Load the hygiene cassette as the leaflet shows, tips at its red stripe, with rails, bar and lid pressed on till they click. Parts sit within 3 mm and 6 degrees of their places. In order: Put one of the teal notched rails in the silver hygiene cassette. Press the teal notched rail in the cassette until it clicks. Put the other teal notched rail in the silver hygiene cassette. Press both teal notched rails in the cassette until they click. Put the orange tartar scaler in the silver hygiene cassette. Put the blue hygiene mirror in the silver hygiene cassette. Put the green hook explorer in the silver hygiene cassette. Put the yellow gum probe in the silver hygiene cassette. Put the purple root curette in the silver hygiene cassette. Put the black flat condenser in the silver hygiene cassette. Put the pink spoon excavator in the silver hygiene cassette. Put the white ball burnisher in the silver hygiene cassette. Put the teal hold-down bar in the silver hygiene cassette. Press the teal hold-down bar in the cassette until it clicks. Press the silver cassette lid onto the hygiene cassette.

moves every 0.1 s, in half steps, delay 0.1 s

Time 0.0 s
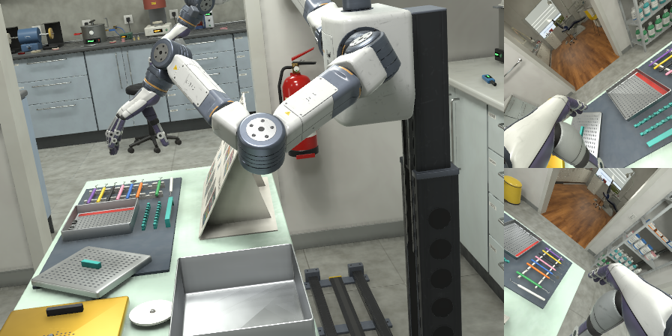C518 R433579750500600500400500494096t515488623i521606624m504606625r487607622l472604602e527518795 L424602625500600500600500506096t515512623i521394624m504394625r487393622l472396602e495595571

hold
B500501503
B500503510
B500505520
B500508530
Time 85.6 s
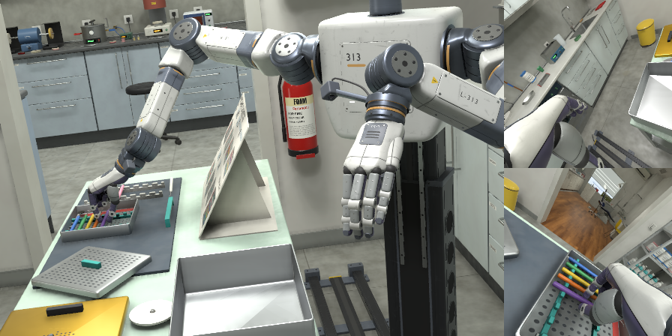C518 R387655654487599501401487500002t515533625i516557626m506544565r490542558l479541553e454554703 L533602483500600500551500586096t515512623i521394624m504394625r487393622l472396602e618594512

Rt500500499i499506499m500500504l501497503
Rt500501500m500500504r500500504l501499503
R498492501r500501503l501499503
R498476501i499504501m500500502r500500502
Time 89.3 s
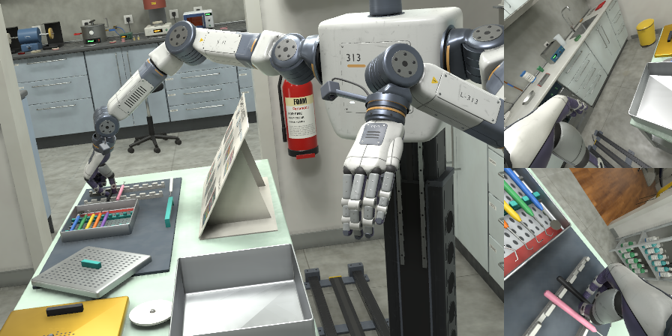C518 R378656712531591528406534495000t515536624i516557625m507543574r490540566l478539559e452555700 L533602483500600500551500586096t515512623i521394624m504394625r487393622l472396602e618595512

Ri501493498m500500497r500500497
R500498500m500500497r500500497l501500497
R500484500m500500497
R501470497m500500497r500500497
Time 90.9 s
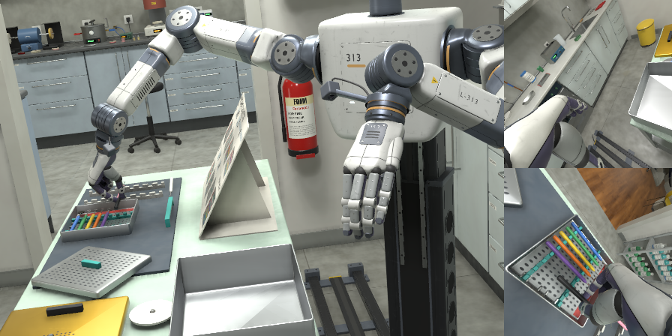C518 R395647666536589528408539495000t515537624i516557626m507545564r490542557l478541552e453546699 L533602483500600500551500586096t515512623i521394624m504394625r487393622l472396602e618595512

R521508440
R515514462499502498500
R508512482
R503504496499500498500
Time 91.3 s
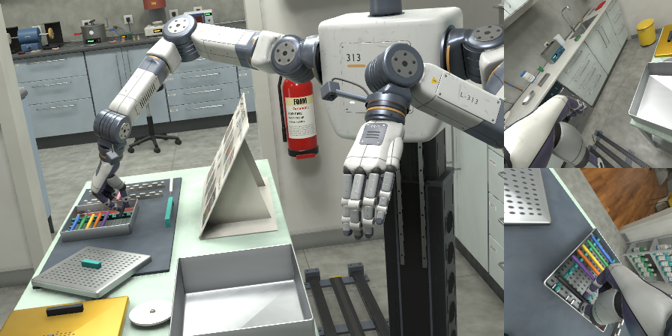C518 R400649654538588528409540495000t515537624i516557626m507545564r490542557l478541552e450551697 L533602483500600500551500586096t515512623i521394624m504394625r487393622l472396602e618595512

R500500500
hold
R500502500
R499514503500498500500
R498526505
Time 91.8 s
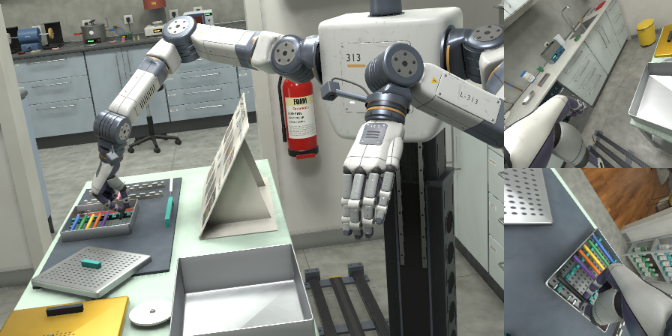C518 R400649654538588527409541495000t515537624i516557626m507545564r490542557l478541552e450552696 L533602483500600500551500586096t515512623i521394624m504394625r487393622l472396602e618595512

R500530504500498500500
R502524503
hold
hold
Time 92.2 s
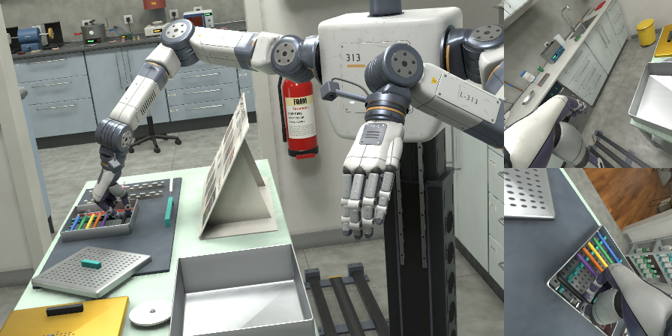C518 R400654655538588528409541494000t515537624i516557626m507545564r490542557l478541552e449554696 L533602483500600500551500586096t515512623i521394624m504394625r487393622l472396602e618595512

hold
hold
R501502497
R501504497
hold
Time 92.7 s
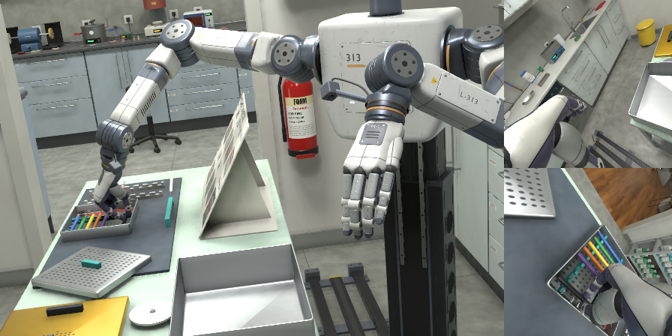C518 R400655655537588528409541494000t515537624i516557626m507545564r490542557l478541552e449554696 L533602483500600500551500586096t515512623i521394624m504394625r487393622l472396602e618595512

R500502500
hold
hold
Rt499500500i500502500l501500500
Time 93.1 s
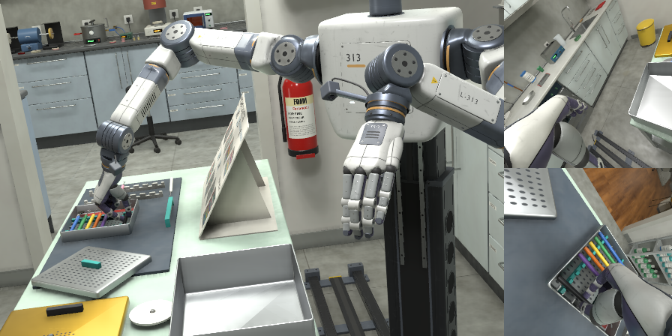C518 R400655655537588528409541494000t515537624i516557626m507545564r490542557l478541552e449555695 L533602483500600500551500586096t515512623i521394624m504394625r487393622l472396602e618595512

Rt499500500
Rt500501500
Rt501500500i499502500
Rt501500500
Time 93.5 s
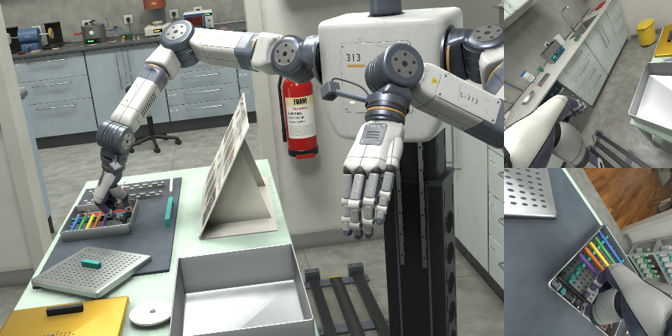C518 R400655655537588528409541494000t515537624i516559626m507545564r490542557l479541552e449555695 L533602483500600500551500586096t515512623i521394624m504394625r487393622l472396602e618595512

hold
Ri500502500
hold
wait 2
R500490500
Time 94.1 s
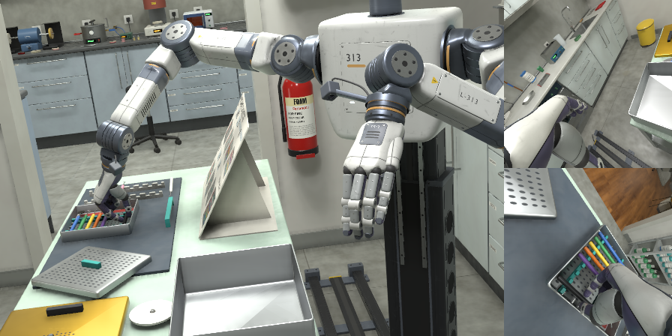C518 R400655655537588528409541494001t515537624i516562626m507545564r490542557l479541552e449555695 L533602483500600500551500586096t515512623i521394624m504394625r487393622l472396602e618595512

R501478502
R500460509499500503500
R496450525498500505500i501502500
R487464555492502511500
